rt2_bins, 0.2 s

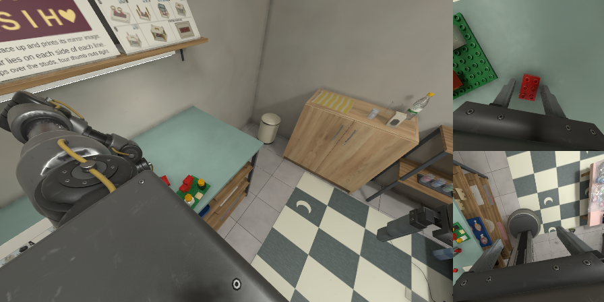R 347 -154 430, 0 0 -100, 0 -100 0, 110. L 142 529 21, -10 -18 -98, -87 49 0, 52. Base. Head 40 47. Camera 111 77 721, 52 43 -74, 64 -77 1

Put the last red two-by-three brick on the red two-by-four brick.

0 128 128 128 128 128 128 0 127 128 128 128 128 128 226 128 128 128 128 128
